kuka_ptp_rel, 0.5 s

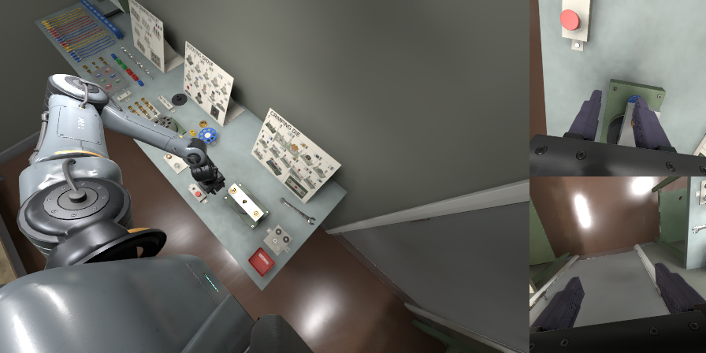R joints 4 136 -4 108 -73 44 112, 355 -504 611, 0 0 -100, 0 100 0, 94. L joints 55 79 -109 122 -44 -31 30, 221 371 138, 0 0 -100, 100 -1 0, 42. Torso joints 683. Base. Head 45 69. Camera 200 40 930, 26 26 -93, 71 -71 0

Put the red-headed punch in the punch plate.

R: PTP_REL {A1 -0.07, A2 0.03, A3 0.04, A4 -0.10, A5 0.02, A6 0.02, A7 -0.02}
L: PTP_REL {A1 -9.63, A2 9.22, A3 -5.99, A4 -5.39, A5 20.59, A6 5.46, A7 -19.06}
L: GRIP(39.5)
